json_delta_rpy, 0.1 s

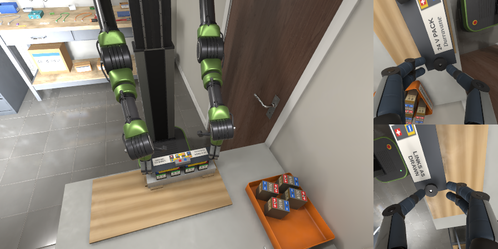R 609 -153 172, 0 0 -100, 99 -16 0, 41, tips 0 -29 145, 12 28 147, -12 28 147. L 610 150 171, 1 0 -100, -91 41 -1, 41, tips 0 30 145, 12 -28 146, -12 -28 146. Base. Camera 1068 -141 901, -65 22 -73, 27 96 4

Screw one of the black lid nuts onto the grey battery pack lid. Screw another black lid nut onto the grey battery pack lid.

{"right": {"position": {"x": -0.5, "y": -0.1, "z": 0.5}, "rotation": {"roll": 0.1, "pitch": -0.1, "yaw": 12.3}}, "left": {"position": {"x": -0.5, "y": 0.3, "z": -0.3}, "rotation": {"roll": 0.1, "pitch": 0.0, "yaw": 12.2}}}
